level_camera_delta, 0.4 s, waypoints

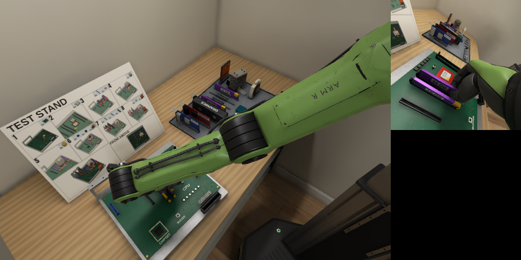R -93 665 314, 2 100 2, 71 -2 70, 10, tips 16 34 124, 24 59 125, 6 59 125, -10 40 64. Base. Camera 730, 0 78 63, 100 0 0

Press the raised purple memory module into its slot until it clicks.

R504500494500500500499t499501500i500499500m500499500r500500500 B500500500
